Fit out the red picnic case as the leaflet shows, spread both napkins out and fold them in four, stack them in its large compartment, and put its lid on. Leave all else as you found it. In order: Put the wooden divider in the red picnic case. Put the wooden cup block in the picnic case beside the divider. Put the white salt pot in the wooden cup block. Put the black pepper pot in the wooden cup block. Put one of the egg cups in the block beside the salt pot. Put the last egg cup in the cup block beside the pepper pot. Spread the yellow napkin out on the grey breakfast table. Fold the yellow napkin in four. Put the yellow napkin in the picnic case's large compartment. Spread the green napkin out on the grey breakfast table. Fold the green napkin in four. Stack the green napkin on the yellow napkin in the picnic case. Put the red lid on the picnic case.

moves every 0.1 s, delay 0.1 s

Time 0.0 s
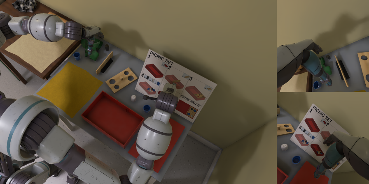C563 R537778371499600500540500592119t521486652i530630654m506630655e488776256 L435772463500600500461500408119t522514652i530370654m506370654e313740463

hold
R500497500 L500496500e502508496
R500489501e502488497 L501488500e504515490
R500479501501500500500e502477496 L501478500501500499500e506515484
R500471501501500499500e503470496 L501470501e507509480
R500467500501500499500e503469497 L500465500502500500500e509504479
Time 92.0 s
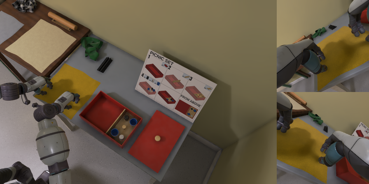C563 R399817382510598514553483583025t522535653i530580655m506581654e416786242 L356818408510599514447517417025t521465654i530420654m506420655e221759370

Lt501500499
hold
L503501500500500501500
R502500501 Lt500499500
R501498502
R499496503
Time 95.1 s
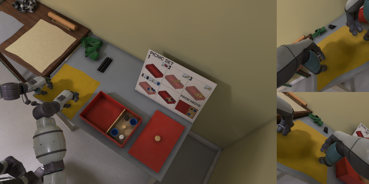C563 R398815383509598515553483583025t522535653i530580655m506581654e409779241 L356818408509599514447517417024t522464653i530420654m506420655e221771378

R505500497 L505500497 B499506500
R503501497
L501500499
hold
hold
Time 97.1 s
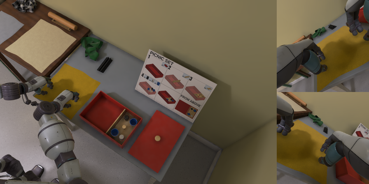C563 R398815383510598515553482583025t522535653i530580655m506581654e436754252 L356819408509599514447517417024t522464653i530420654m506420655e221772378

Re519475515
R500500500e518475515
Re517475515
Re515475516
Re514475516
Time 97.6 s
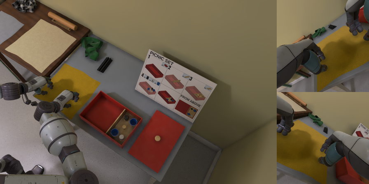C563 R398815383510598515553482583025t522535653i530580655m506581654e445741260 L356819408509599514447517417024t522464653i530420654m506420655e221772378

Re513475517
Re513475518
Re512475518
Re510475519
Re509474519
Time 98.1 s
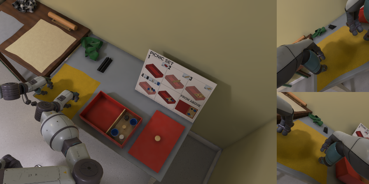C563 R398815383510598515553482583025t522535653i530580655m506581654e451729268 L356818408509599514447517417024t522464653i530420654m506420655e221772378

Re508474520
R499500500e507474521
Re505479518
hold
hold
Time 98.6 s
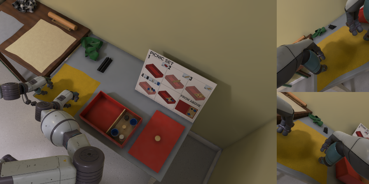C563 R398814383510598515553482583025t522535653i530580655m506581654e453719277 L356819408509599514447517417024t522464653i530420654m506420655e221771378

hold
R501500500
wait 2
Le500494508
Le501486519
Lt500501500e501479527
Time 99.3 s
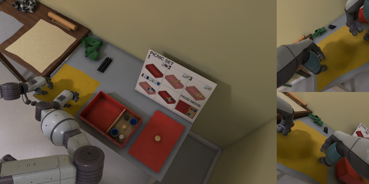C563 R398815383510598514553483583025t522535653i530580655m506581654e453719277 L356818408509599514447517417023t522464653i530420654m506420655e221769381

L499501500e502477528
Le503477528
Le504477527
Le506476526
Le507476524
